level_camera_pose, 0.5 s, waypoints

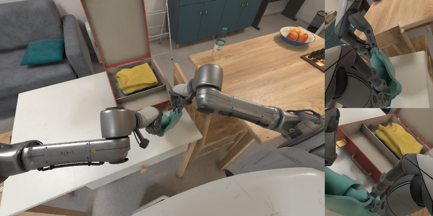R 67 550 404, 3 99 -13, -65 12 75, 0, tips 17 43 134, 27 59 137, 6 48 133, -11 51 132. L -25 554 305, 11 99 3, -59 9 -80, 0, tips 17 -39 135, 27 -54 136, 6 -57 135, -11 -52 132. Base. Head -24 53. Camera 683, 0 80 60, 100 0 0
R517638351503599487435512575000t500500500i500500500m500500500r500500500 L494638326511599503441509420000t500500500i500500500m500500500r500500500 B500500500 E500500

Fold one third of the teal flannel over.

R512626351496599488433506574000t502522491i496484494m501498499 L483627328512599502459507409000t503475490i495514495m500506498
